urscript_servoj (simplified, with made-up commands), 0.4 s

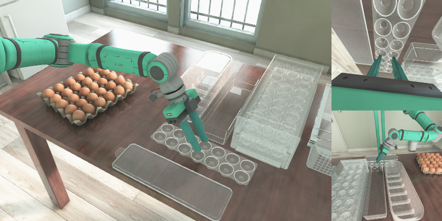R joints 15 64 95 115 -68 -65 6, 110 -562 59, -37 -38 -85, 71 -70 0, 38. Camera -480 -336 726, 75 -14 -65, -18 -98 0
servoj([0.2574, 1.1207, 1.6525, 2.0062, -1.1845, -1.1319, 0.1018])
rq_move(180)

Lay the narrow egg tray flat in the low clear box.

servoj([0.2650, 1.0886, 1.6777, 1.9763, -1.1487, -1.1107, 0.1152])
